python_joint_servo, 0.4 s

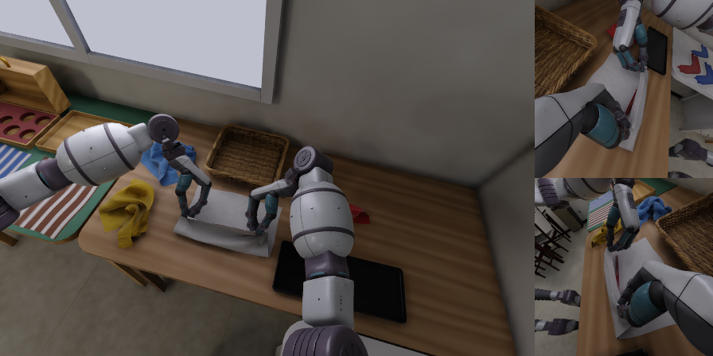R joints 91 16 -56 52 92 -108 -22, 734 -63 60, -77 -18 -62, 12 90 -42, 0, tips 22 51 151, 29 68 154, 6 64 152. L joints 80 37 -51 80 96 -93 8, 684 148 61, -77 -17 -62, -55 68 49, 0, tips 21 -52 151, 29 -69 154, 6 -64 152. Torso joints 409. Base. Camera 440 -192 777, 54 22 -81, 46 -89 7
right.servo_j([1.583, 0.279, -0.975, 0.916, 1.614, -1.886, -0.390])
right.gripper.move(0.000)
right.move_thumb(0.022, 0.051, 0.151)
right.move_index(0.029, 0.068, 0.154)
right.move_middle(0.006, 0.064, 0.152)
left.servo_j([1.404, 0.647, -0.894, 1.394, 1.675, -1.615, 0.135])
left.gripper.move(0.000)
left.move_thumb(0.021, -0.052, 0.151)
left.move_index(0.029, -0.069, 0.154)
left.move_middle(0.006, -0.064, 0.152)
torso.move(0.409)
base.move(0.000, 0.000, 0.000)

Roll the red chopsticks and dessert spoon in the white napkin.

right.servo_j([1.627, 0.216, -1.053, 0.739, 1.660, -1.924, -0.441])
right.move_thumb(0.024, 0.068, 0.145)
right.move_index(0.029, 0.054, 0.149)
right.move_middle(0.006, 0.062, 0.151)
left.servo_j([1.413, 0.603, -0.907, 1.285, 1.713, -1.668, 0.117])
left.move_thumb(0.024, -0.068, 0.144)
left.move_index(0.029, -0.055, 0.149)
left.move_middle(0.006, -0.060, 0.151)
torso.move(0.411)
